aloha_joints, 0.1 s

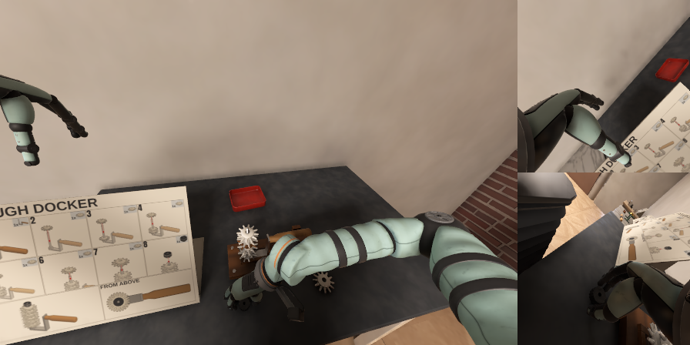R joints 74 51 -80 126 78 -53 23, 351 -16 17, -1 0 -100, 9 100 0, 35, tips 13 16 104, 20 63 105, 6 64 105. L joints 108 87 -55 108 129 -113 85, 489 275 397, 0 0 -100, -100 0 0, 81, tips 13 10 103, 18 -89 104, 3 -90 105. Torso joints 195. Base. Camera 185 -13 531, 81 -13 -58, -14 -99 3
[1.889, 1.520, -0.954, 1.878, 2.243, -1.967, 1.480, 1.00, 0.013, 0.010, 0.103, 0.018, -0.089, 0.104, 0.003, -0.090, 0.105, 1.289, 0.898, -1.388, 2.205, 1.354, -0.917, 0.405, 0.44, 0.013, 0.016, 0.104, 0.020, 0.063, 0.105, 0.006, 0.064, 0.105, 0.195, 0.000, 0.000, 0.000]

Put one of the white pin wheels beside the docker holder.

[1.889, 1.520, -0.954, 1.878, 2.243, -1.967, 1.480, 1.00, 0.013, 0.010, 0.103, 0.018, -0.089, 0.104, 0.003, -0.090, 0.105, 1.303, 0.905, -1.381, 2.219, 1.363, -0.927, 0.428, 0.47, 0.013, 0.012, 0.104, 0.020, 0.066, 0.105, 0.006, 0.066, 0.105, 0.195, 0.000, 0.000, 0.000]
